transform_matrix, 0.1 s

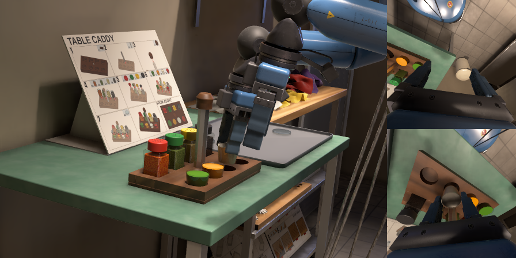R 383 -27 78, 14 9 -99, -57 82 0, 45. L 267 239 174, 17 2 -98, -12 99 0, 94. Base. Camera 46 1284 422, 30 -93 -23, -94 -32 8
right matrix: -0.807 -0.574 0.140 0.383 -0.566 0.819 0.093 -0.027 -0.167 -0.004 -0.986 0.078; gripper: 0.045
left matrix: -0.978 -0.122 0.171 0.267 -0.120 0.993 0.025 0.239 -0.173 0.004 -0.985 0.174; gripper: 0.094
base: 0.000 0.000 0.000

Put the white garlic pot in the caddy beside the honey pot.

right matrix: -0.802 -0.581 0.137 0.383 -0.573 0.814 0.100 -0.026 -0.170 0.001 -0.985 0.074; gripper: 0.043
left matrix: -0.978 -0.122 0.172 0.267 -0.120 0.993 0.025 0.238 -0.173 0.004 -0.985 0.174
